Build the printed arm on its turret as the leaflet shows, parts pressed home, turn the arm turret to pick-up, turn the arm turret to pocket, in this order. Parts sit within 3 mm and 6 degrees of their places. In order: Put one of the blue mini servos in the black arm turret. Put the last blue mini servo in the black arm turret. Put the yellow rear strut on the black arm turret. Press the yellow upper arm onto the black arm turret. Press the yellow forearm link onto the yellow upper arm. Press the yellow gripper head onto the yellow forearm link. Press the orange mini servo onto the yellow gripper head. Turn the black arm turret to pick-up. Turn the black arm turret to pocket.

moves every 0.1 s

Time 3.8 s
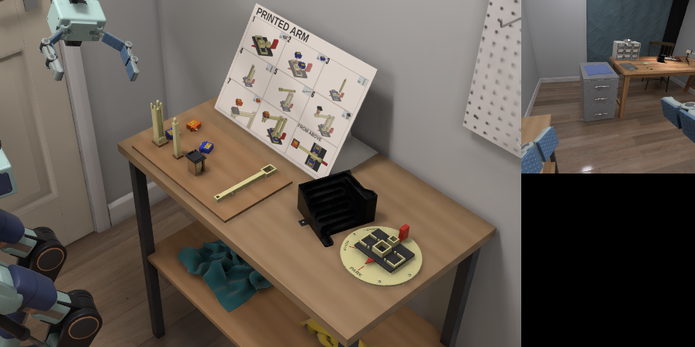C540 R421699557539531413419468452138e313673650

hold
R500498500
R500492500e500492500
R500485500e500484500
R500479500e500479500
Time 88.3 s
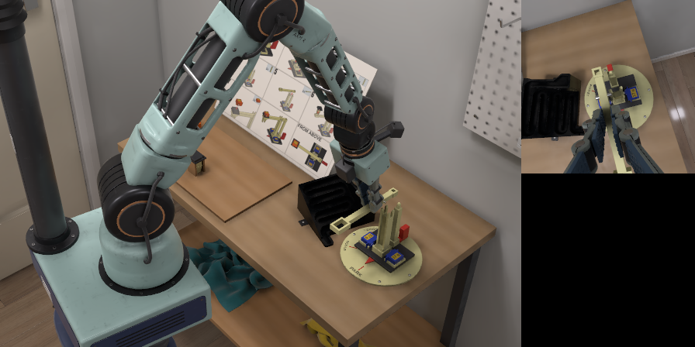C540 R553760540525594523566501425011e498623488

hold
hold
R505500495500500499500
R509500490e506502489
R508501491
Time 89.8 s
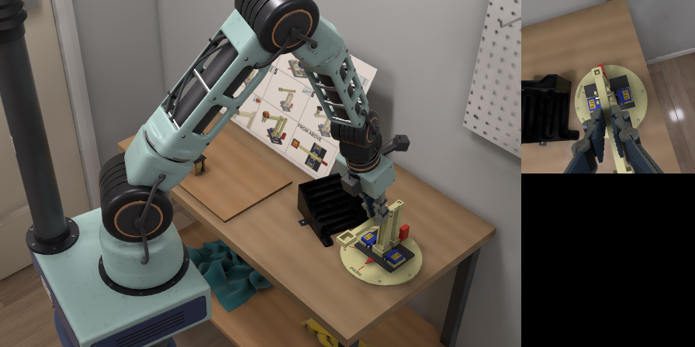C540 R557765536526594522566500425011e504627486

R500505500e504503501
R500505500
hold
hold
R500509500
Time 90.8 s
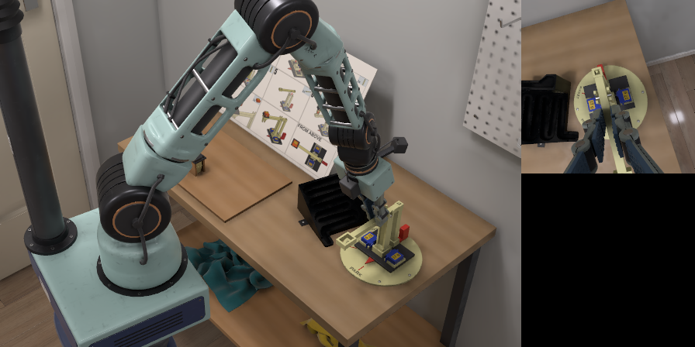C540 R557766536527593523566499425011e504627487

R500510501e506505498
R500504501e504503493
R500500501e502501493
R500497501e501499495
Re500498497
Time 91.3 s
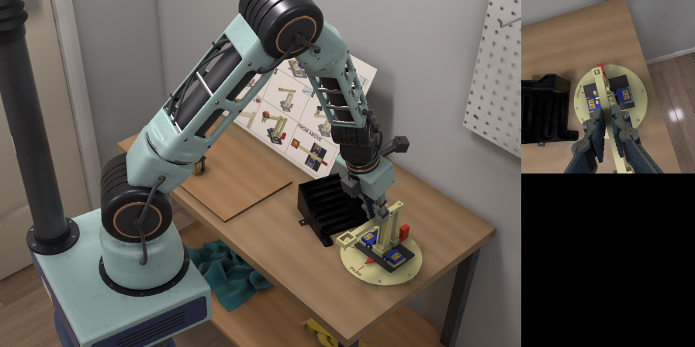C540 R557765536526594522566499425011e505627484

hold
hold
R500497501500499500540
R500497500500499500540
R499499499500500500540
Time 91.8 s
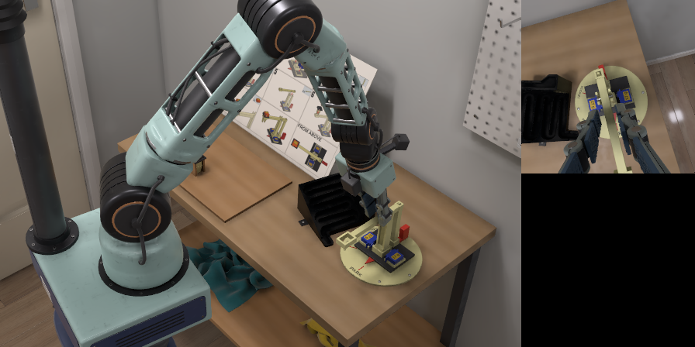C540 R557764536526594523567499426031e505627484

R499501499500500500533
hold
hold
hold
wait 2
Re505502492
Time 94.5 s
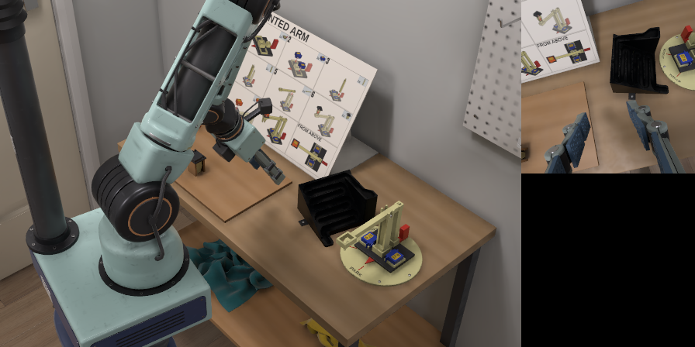C540 R498762568541584536567500426058e493627507

R454510527503499496500
R453510527504499496500
R454510527504500497500
R454510527503500497500e480527542
R453510527503499496500e475529540
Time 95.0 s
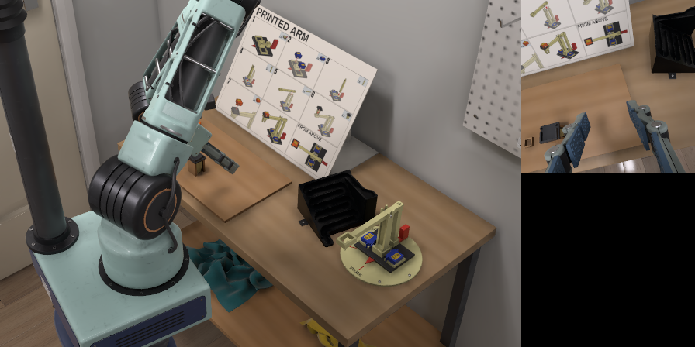C540 R472767583546579541567500426058e485640531

R453510527504499496500e470529537
R454509527504499496500e467527533
R456510527503500497500e466527529
R466511524503500498500e473524522
R483512518502499499500
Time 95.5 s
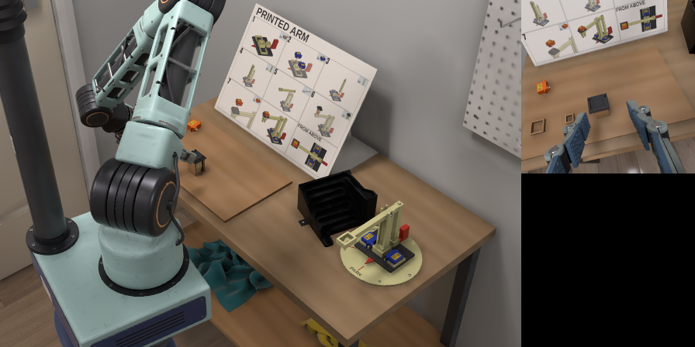C540 R449773597551573545567500426058e468655548

R495510511
hold
R500501501
hold
hold
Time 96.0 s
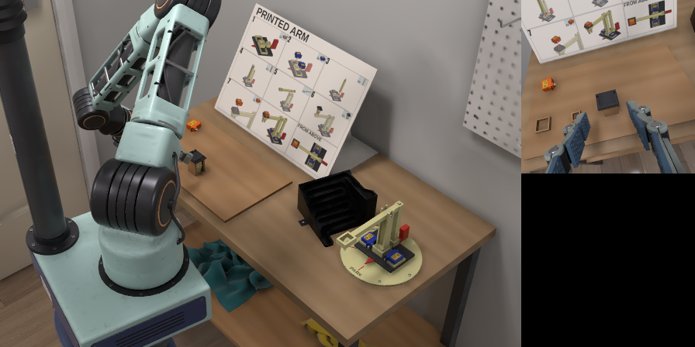C540 R447775600551572547568500426058e466658550

R505505505
R510511510
R514516512501501500500
R513516511
R510513509
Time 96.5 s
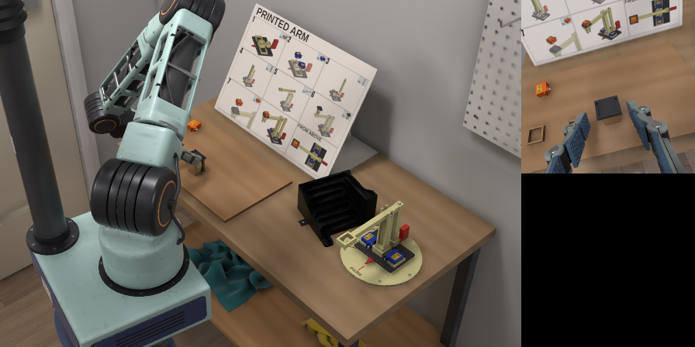C540 R452781605551572547567501426058e468663552

R507509506
R503504503
hold
hold
R500500500
R500500500500500500460
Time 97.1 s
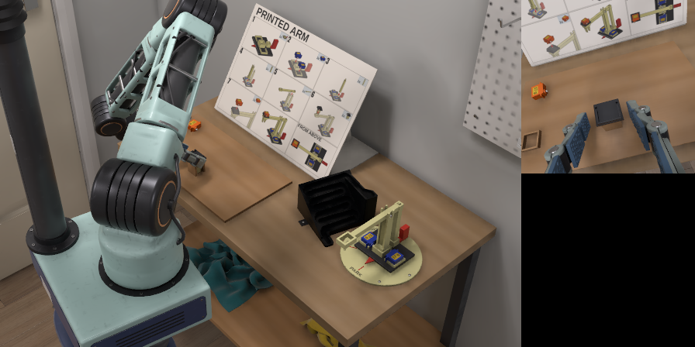C540 R454784606551572547567501426058e469664552

R500500500500500500460
R500500500500500500460
R500500500500500500460
R500500500500500500490
R500500500500500500490
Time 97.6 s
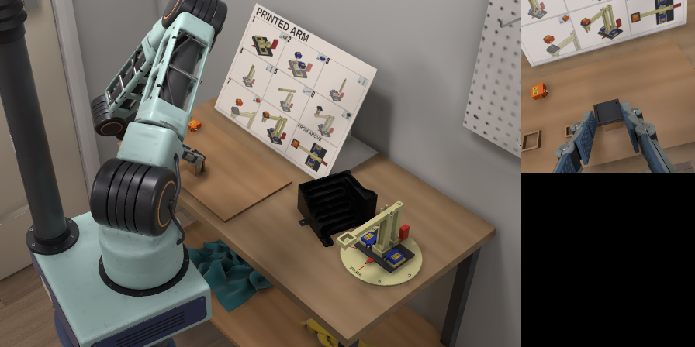C540 R454784606551572547567501426039e469664552

R500499500500500500490
R500495500
R500489500
R500481500e505487493
R501475499
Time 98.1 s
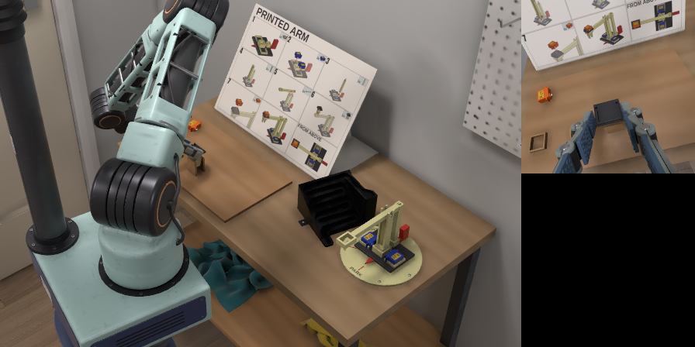C540 R454778606551572547567501426039e470661551

R508471493500502500500
R515469486500505500500
R524476477500512500500
R531485471500517500500e511486488
R533491469500519499500e512491490
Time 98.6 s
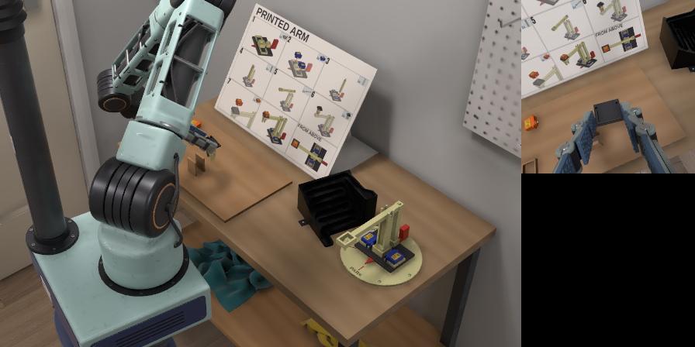C540 R466765596558572537552502415039e474649542

R534492468499519499500e511491490
R534491467499520499500e511490489
R533491467500520500500e512490488
R533492468500520500500e512491487
R533492468499519499500e512491486
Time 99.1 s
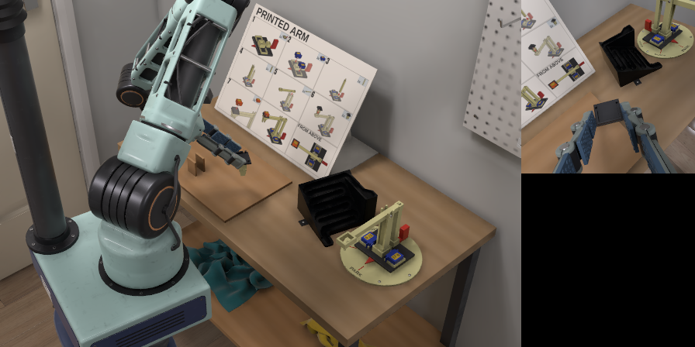C540 R484761578568572514519502402039e481643536

R533492468499519499500e513491486
R533491468499520499500e513491485
R533491467499520500500e514491483
R533491467500519500500e514491481
R532492468500519500500
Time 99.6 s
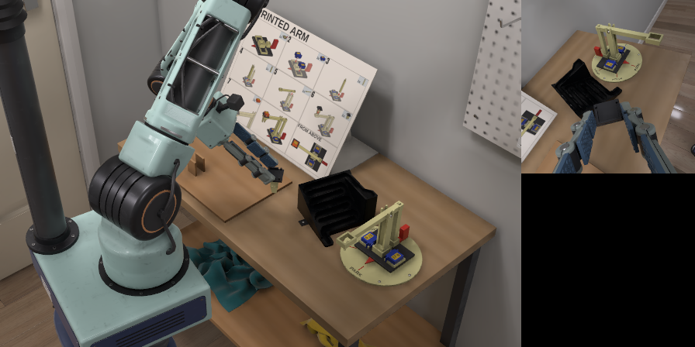C540 R502756560568572490483501401039e489638526

R532492468499519499500
R532492468499519499500
R533491468500519500500
R533491468500519500500
R532491469500519500500e514496480
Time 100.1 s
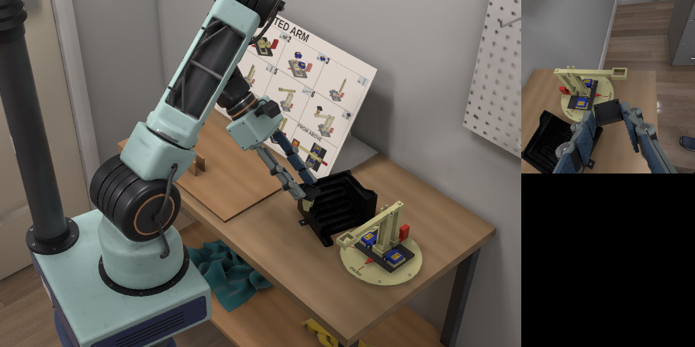C540 R520752543560573466450501414039e495633516

R532492468499519499500e515498480
R532492468499518499500e513498481
R532493468500517500500
R530495471500514500500
R520504480499508499500
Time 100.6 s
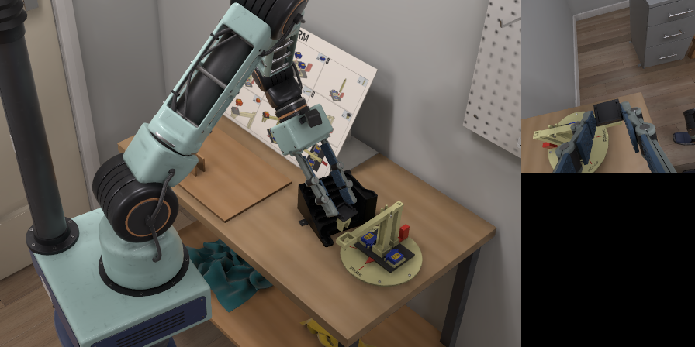C540 R537749526547572449426500433039e501632505

R508511492499503499500
R501510499
hold
hold
hold
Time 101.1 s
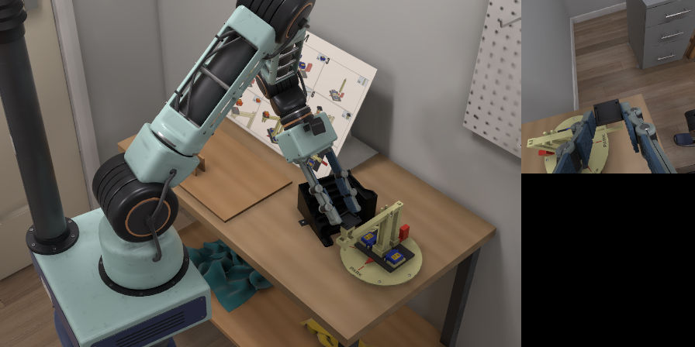C540 R537752526547572448425500433039e504634506

R501502501
R501504501
R500508501
R500511500
R500512500
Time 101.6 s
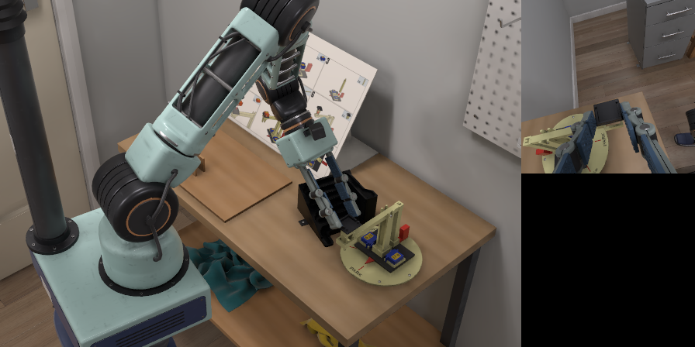C540 R538756526547572448425500433039e505636508

R500511500
R500508500501500500500
R500506500
R500506500
R500506500
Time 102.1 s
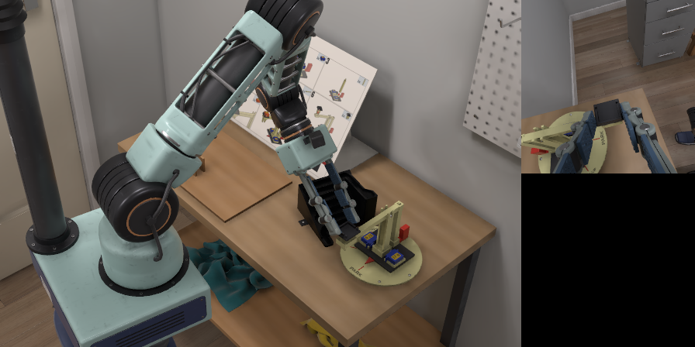C540 R538760526546572449425501434039e507639509

R500507500
R500508500
R500509501
R500508501
hold
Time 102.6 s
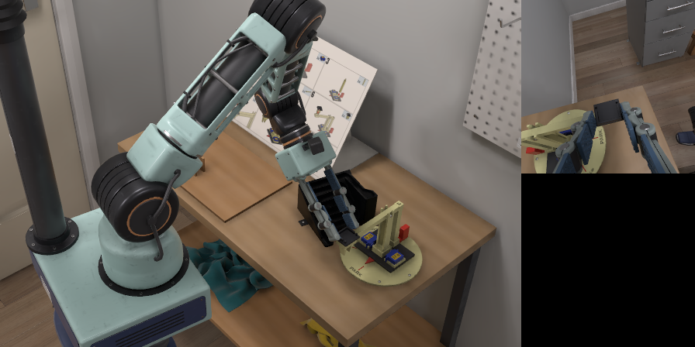C540 R538763526547572448425501434039e508642512

hold
R500507500
R500510500
R501511500
R501512501
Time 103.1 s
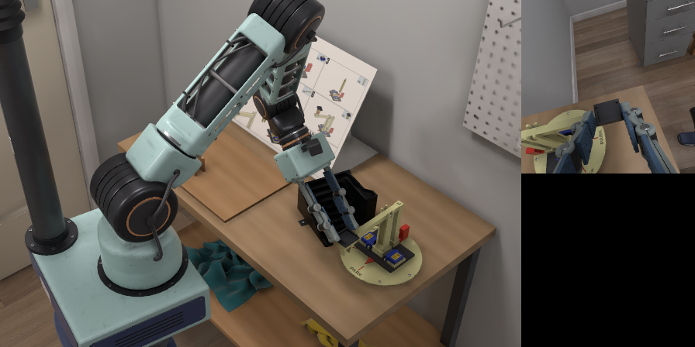C540 R537764526547571448425502434039e508642512

hold
hold
R501506501
R501501501e503499495
R501498500501500501500
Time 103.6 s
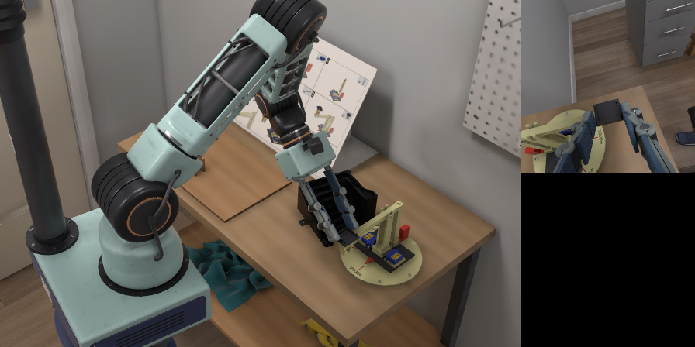C540 R537764526546572448425500434039e508642512

R501496500
hold
hold
R500497500500500499513
hold
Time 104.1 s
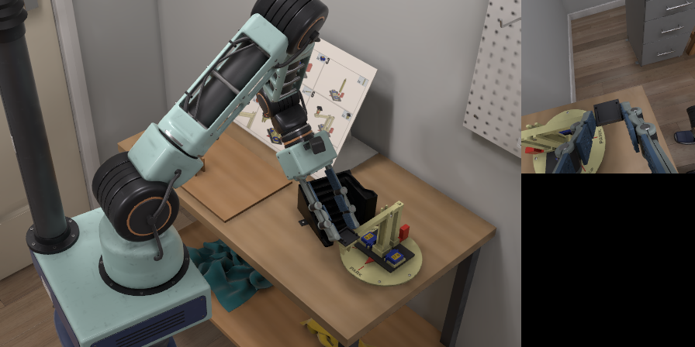C540 R538763526546572448425500434043e509642511

hold
hold
R500499501
R498489503
R495479507500502500500
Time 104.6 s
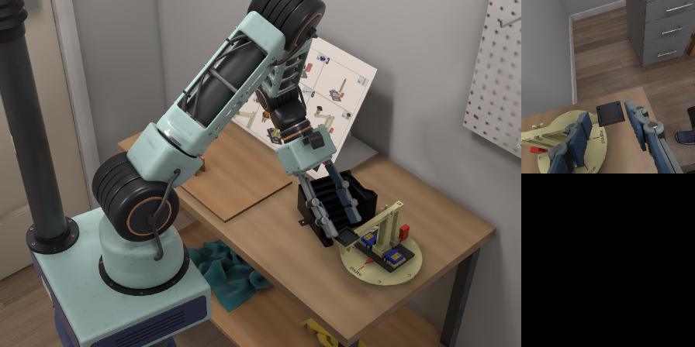C540 R537759527546572448425501434052e507640510

R488485518500507500500
R482497529500513500500
R480505531500517500500
R482506527500519500500
R484505524500519500500e506525518
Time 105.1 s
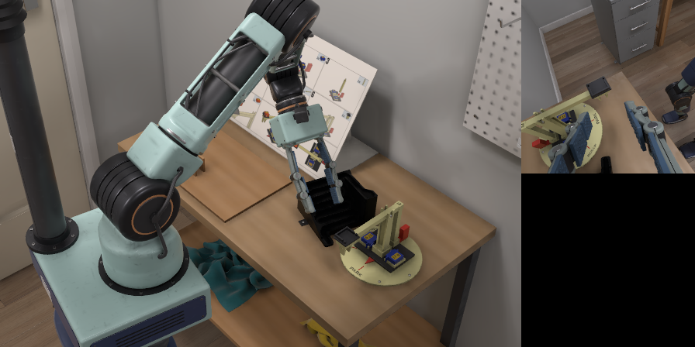C540 R528758541530572438410501457052e506646519

R484505524501519500500
R484506524501519500500
R484505524501519500500
R484505524501519500500
R484505525501518500500
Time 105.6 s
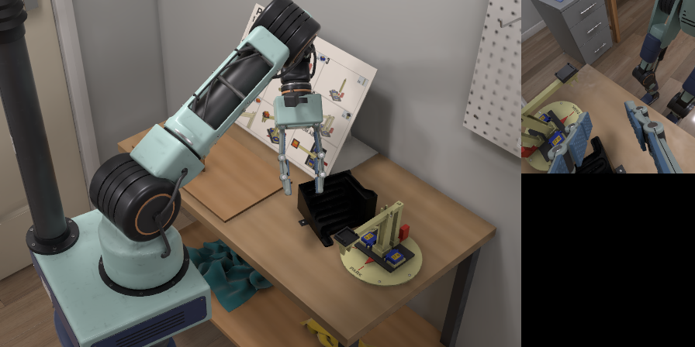C540 R519760554506573432400501492052e508658528

R484506525501518500500
R484506525501519500500
R484505524501519500500
R484505524501519500500
R484505525501519500500
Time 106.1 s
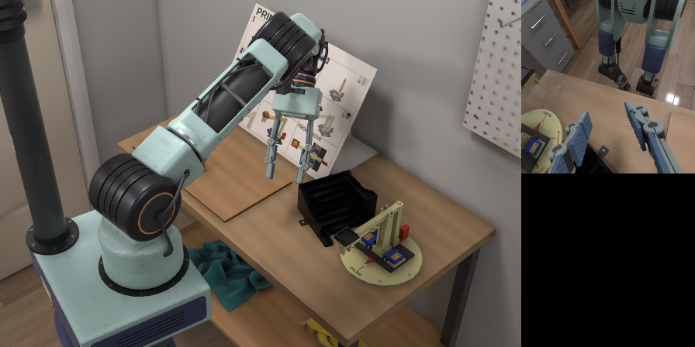C540 R510763567482574435404501527052e507670535

R484505525501519500500
R484505525501519500500
R484505525501519500500e501519506
R484506525501519499500e502517504
R484505525501519499500
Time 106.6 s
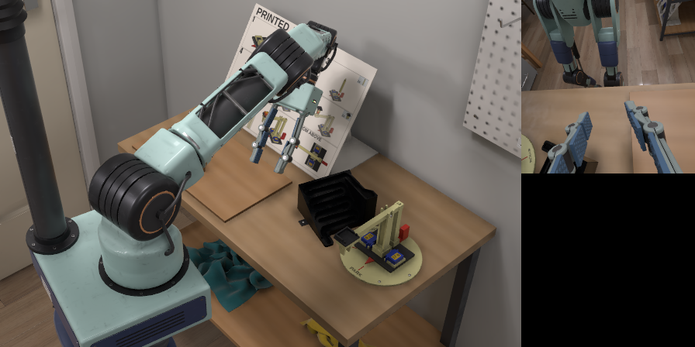C540 R501766581461575446419501559052e506680539

R484505525501519500500
R484505525501519500500
R484505526501519500500
R484505525501519499500
R484505525501519499500
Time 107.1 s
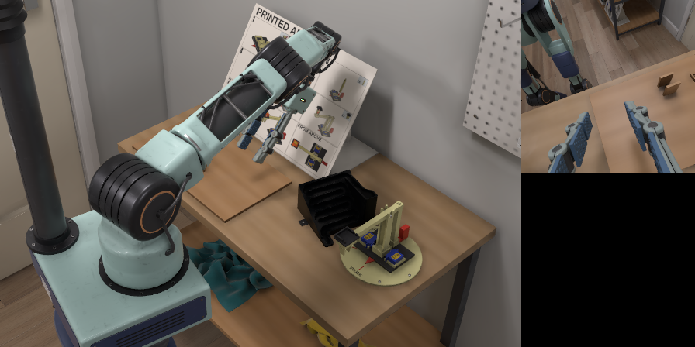C540 R492768594446576464445501583052e506685541

R484504526501520499500
R485505526501520500500
R485505526501519500500
R485505525501519499500
R485505525501519499500
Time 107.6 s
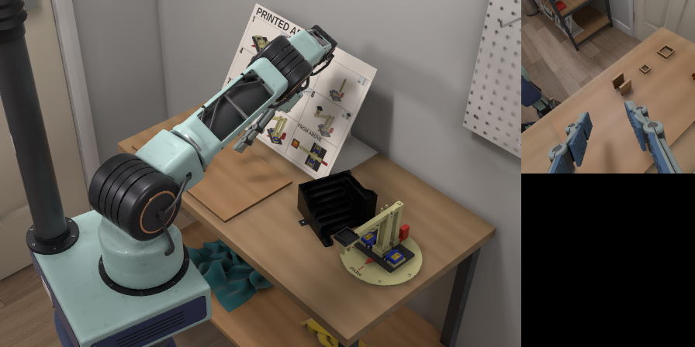C540 R484771608438577485478501597052e506684540

R485505525501520499500
R485505525501520499500
R485504526501519499500
R486504526501519499500e502493497
R486505525500519499500
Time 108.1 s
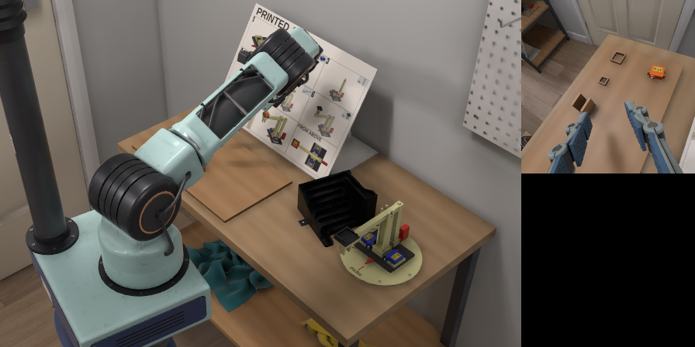C540 R476774622438578508513500599052e506680539

R486505525500520499500
R484505525501519499500
R485505525501519499500
R486504525500519499500
R485504526500519499500
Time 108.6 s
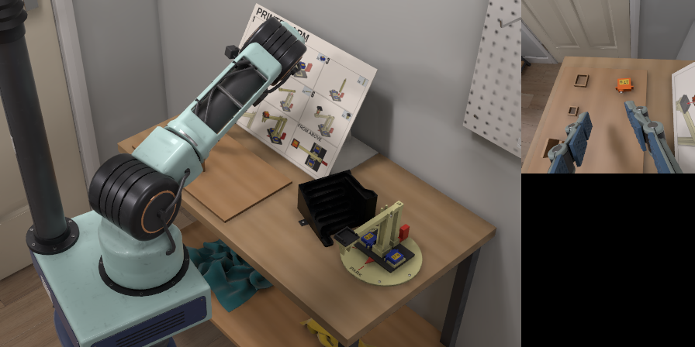C540 R467776636446579529547500588052e503675541

R483506528500519499500
R482508530500518499500
R484510524500512499500
R487511518501505499500
R493508509
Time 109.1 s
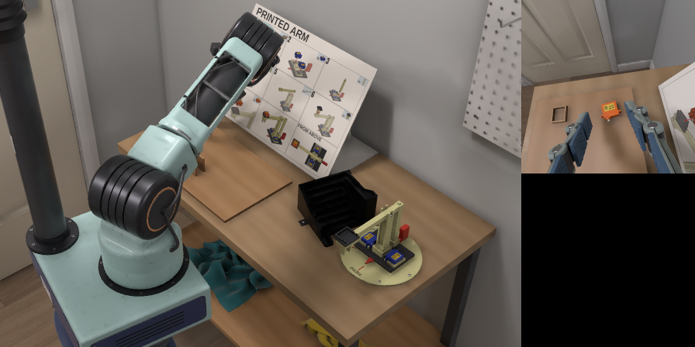C540 R459781648454579540565500576052e494676547

hold
hold
R500500500500501500500
hold
R500500500
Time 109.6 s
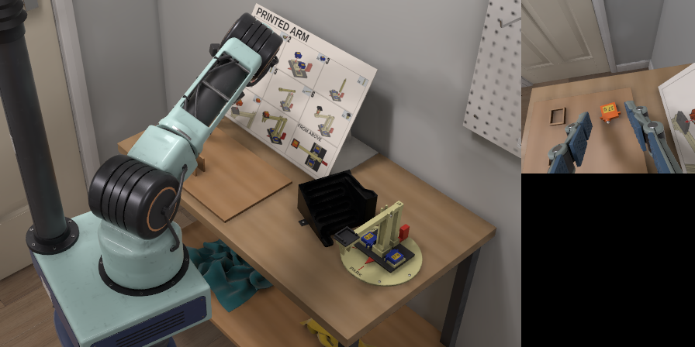C540 R459781648454579540566500575052e493677547

R499501500500499500496
R496508503
R491516506500499500500
R489521508500499500500
R489521508500499499500
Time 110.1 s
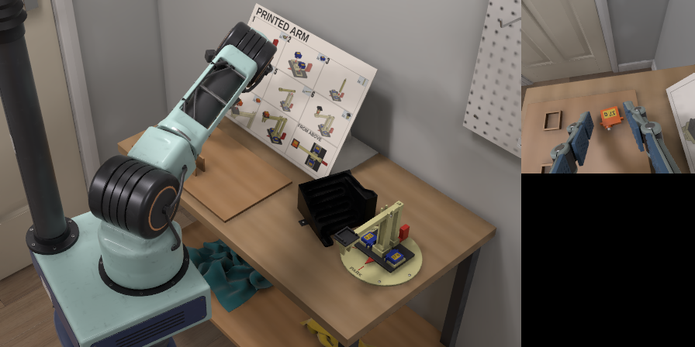C540 R455788651453579539564500577048e490683550

R491516507500499499500
R494511505
R497506503500500500500
hold
hold
hold
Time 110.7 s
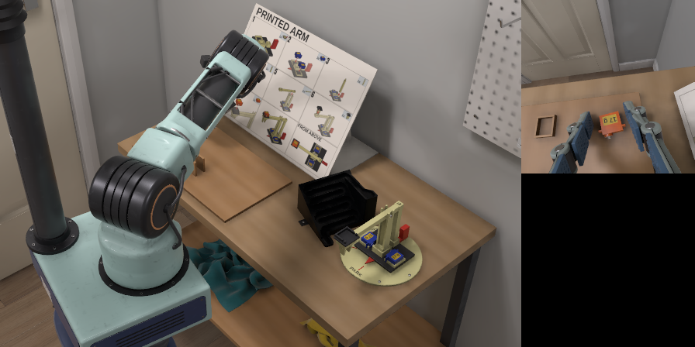C540 R453792653454580538564500577048e487689553

hold
R500500500500500500460
R500500500500500500460
R500500500500500500460
R500500500500500500460
hold
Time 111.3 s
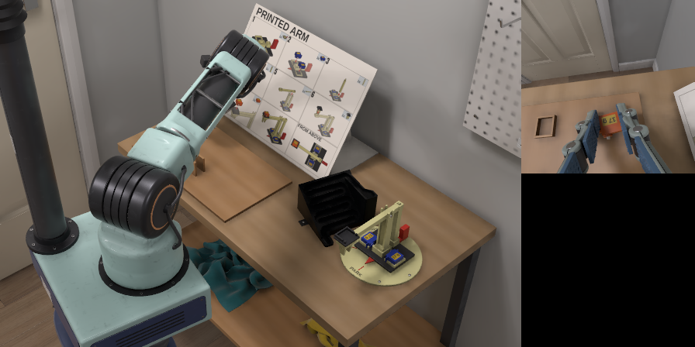C540 R453792653454580539564500577027e487688553

hold
R500498500
R500491500
R501482499
R506474492
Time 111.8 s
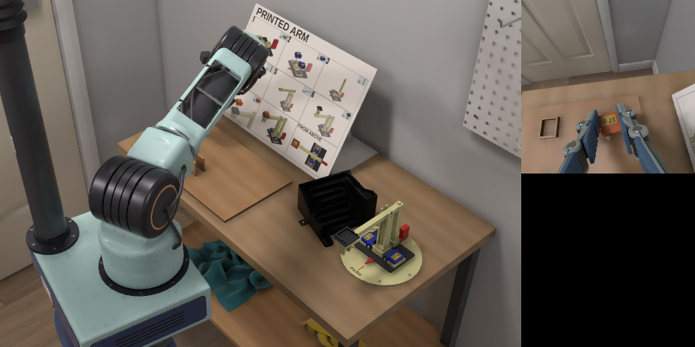C540 R453788653454580539564500577027e487685552

R512470483
R520473471499501499500e523463478
R526481461499501498500e526464473
R529487456499501498500
R529490456499501499500
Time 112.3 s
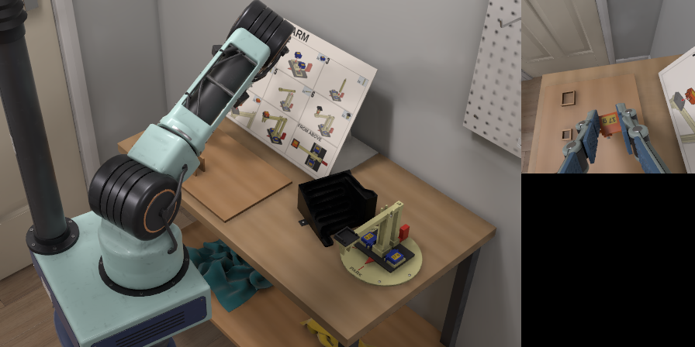C540 R464776636457581540565498576027e499666540

R529491456499501499500
R530491456499501498500
R529491456499501498500
R529491456499501498500
R529491456499501498500
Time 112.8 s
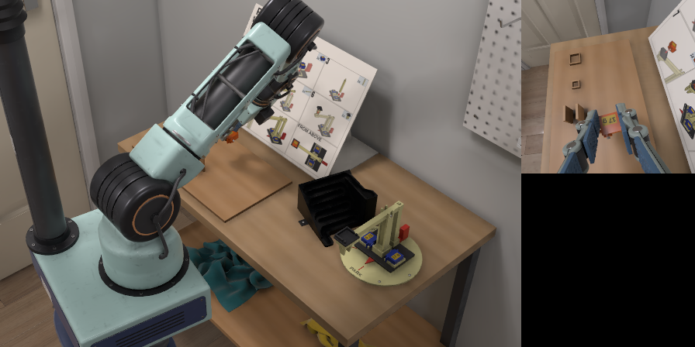C540 R480771613461583541567495574027e509652521

R530490456499501498500e514482463
R530490456499501499500
R530491457499501499500
R529491457499501498500
R529491457499501498500
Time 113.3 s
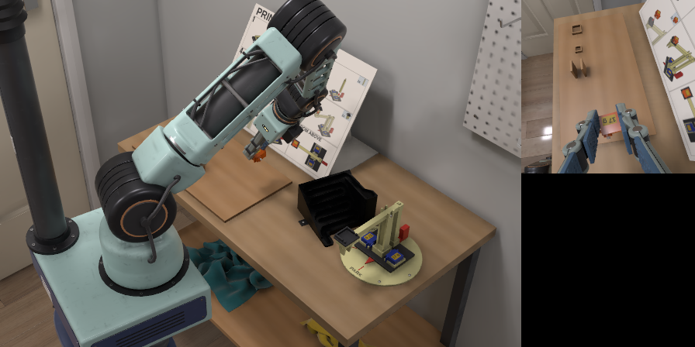C540 R496766589466585541569493572027e515643501

R529491456499502498500
R530491456499502498500
R529491456499501498500e499489463
R529491457499501498500e498490464
R530491456499501498500
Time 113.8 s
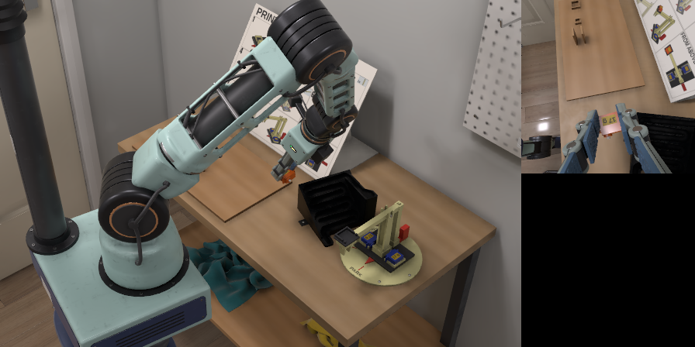C540 R512761565471586541571491570027e515635480

R529491456499501498500
R529491456499501498500
R529491457499501498500
R530491456499501498500
R530491456499502498500e492495473
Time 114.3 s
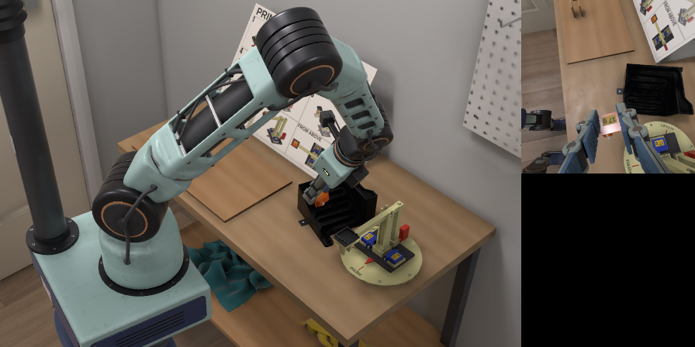C540 R529756541475588541572488568027e510631464

R529491456
R529491456499501498500
R528493459
R525496463499501499500
R516505476
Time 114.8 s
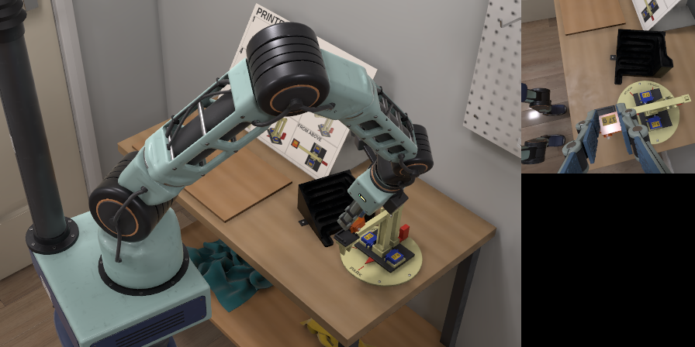C540 R544752518479589541573487567027e507630453

R506512491
R501510499
hold
hold
hold
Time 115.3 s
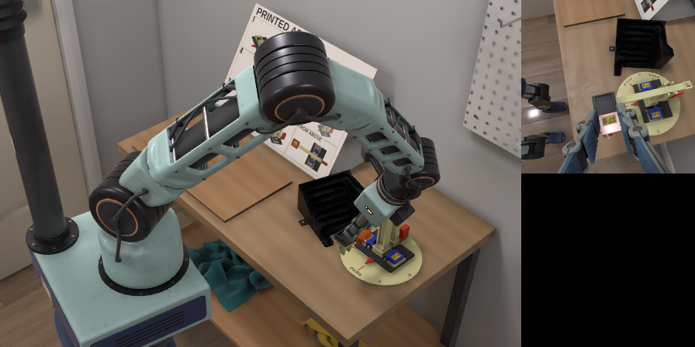C540 R545755516479589540574487567027e509632452

R495501506
R490501511
R488501513
R489502512499500500500
R492504509e501501503
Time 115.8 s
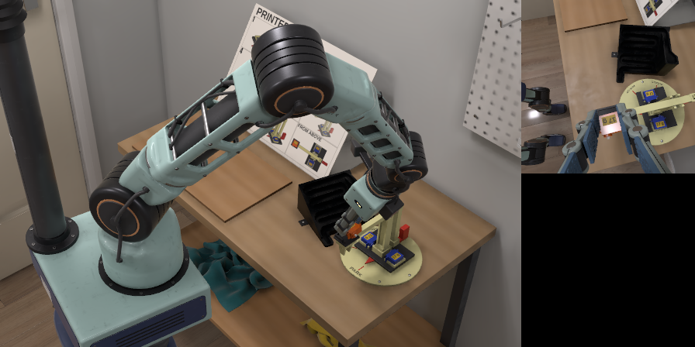C540 R541756521479589540574487567027e508630454

R495505506
R498504502
R499504501
R497503500
R496502500
